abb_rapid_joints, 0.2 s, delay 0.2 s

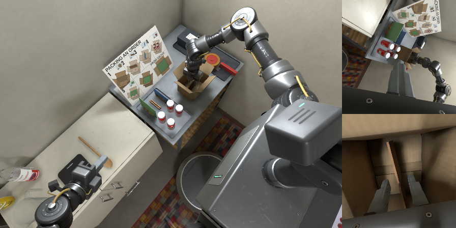R joints 93 39 -127 91 -57 4 47, 511 -354 83, -7 -1 -100, -99 -9 7, 34. L joints 131 73 -120 124 -39 25 -2, 471 277 417, 29 -71 -64, 24 -59 77, 0. Torso joints 902. Base. Camera 231 168 1036, 24 -26 -93, -77 -63 -2
T_ROB_R: MoveAbsJ [92.9,38.7,-126.9,91.3,-57.5,4.2,47.2], vmax, fine, tool0;
T_ROB_R: g_MoveTo 33.7;
T_ROB_L: MoveAbsJ [131.2,73.1,-120.3,123.9,-39.3,24.9,-1.6], vmax, fine, tool0;
T_ROB_L: g_MoveTo 0.0;
Set_torso [902.0];
Set_base [0.0,0.0,0.0];

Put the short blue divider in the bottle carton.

T_ROB_R: MoveAbsJ [94.7,39.3,-126.5,92.9,-58.9,4.8,47.9], vmax, fine, tool0;
T_ROB_R: g_MoveTo 34.4;
T_ROB_L: MoveAbsJ [131.3,73.2,-120.2,124.0,-39.4,24.8,-1.6], vmax, fine, tool0;
Set_base [0.1,0.0,0.0];
